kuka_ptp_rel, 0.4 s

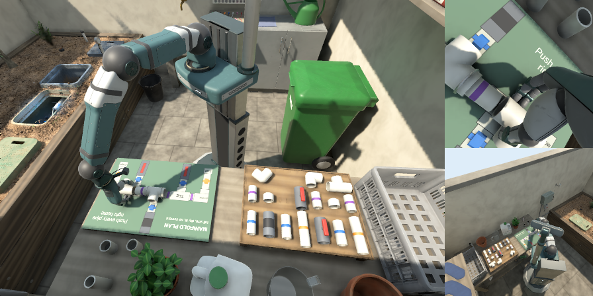R joints -13 74 67 39 -29, 597 116 928, -45 -40 -80, 60 53 -60, 46, tips 16 16 125, 24 76 125, 6 76 125. Torso joints 877. Base. Camera 537 697 1732, -39 -47 -79, -75 67 -2

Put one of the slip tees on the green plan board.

PTP_REL {A1 0.00, A2 -0.45, A3 0.04, A4 0.39, A5 0.00}
GRIP(49.6)
SET_index({index_x -0.2, index_y 1.4, index_z -0.3})
SET_middle({middle_x 0.1, middle_y 1.0, middle_z -0.1})
